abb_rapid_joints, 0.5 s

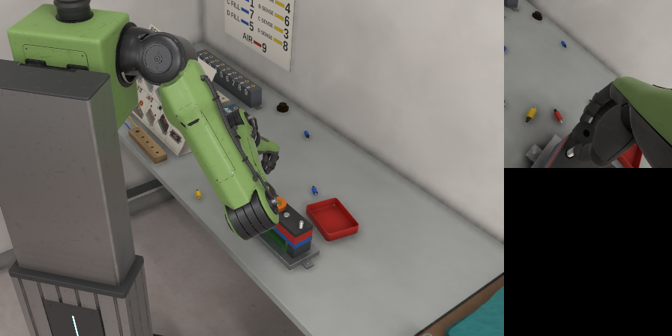R joints -28 35 134 -80 59, 326 -309 146, 0 1 -100, 83 -56 -1, 28, tips 15 25 124, 24 68 125, 6 68 125, -10 43 56. Torso joints 835. Base. Camera -887 -542 1085, 78 16 -60, 22 -98 2
MoveAbsJ [-28.0,35.2,134.3,-79.9,58.7], vmax, fine, tool0;
g_MoveTo 28.2;
Set_thumb [15.3,24.7,124.1];
Set_index [23.8,68.0,125.3];
Set_middle [5.5,67.9,125.0];
Set_ring [-9.9,42.9,55.9];
Set_torso [835.1];
Set_base [0.0,0.0,0.0];

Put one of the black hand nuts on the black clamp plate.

MoveAbsJ [-33.2,37.1,134.8,-72.4,56.1], vmax, fine, tool0;
g_MoveTo 13.3;
Set_thumb [16.9,42.0,119.0];
Set_index [22.6,58.6,122.9];
Set_middle [5.4,59.3,122.1];
Set_ring [-9.9,43.0,55.9];
Set_base [-0.1,0.0,0.0];
